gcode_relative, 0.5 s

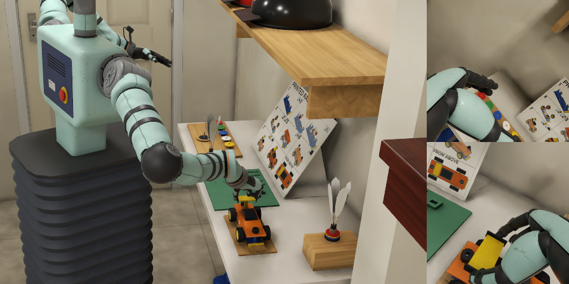R 316 -386 894, 14 38 -91, 91 -42 -4, 34, tips 17 7 105, 16 69 105, 5 38 53. L 427 297 1106, 35 -90 -25, -84 -42 34, 81, tips 13 10 103, 18 -89 104, 3 -89 105. Base. Camera -619 -1516 1747, 53 74 -42, 82 -57 3

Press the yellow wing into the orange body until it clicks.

T1 G91 G1 X-0.4 Y0.5 Z-3.7 A0.2 B0.3 C0.1 S18.4
T2 G91 G1 X-0.5 Y0.4 Z0.1
